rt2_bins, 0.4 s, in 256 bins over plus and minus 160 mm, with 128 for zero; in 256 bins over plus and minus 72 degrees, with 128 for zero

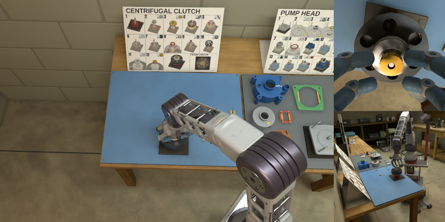R 739 -91 107, 1 0 -100, -61 -79 -1, 32, tips 19 -24 130, 18 24 131, -18 24 131, -18 -24 130. Base. Camera 518 217 1199, 26 -31 -92, -77 -64 0

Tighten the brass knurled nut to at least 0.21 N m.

0 131 125 129 127 128 215 214 128 132 128 128 123 128 128 123 128 128 133 128 128 128 128
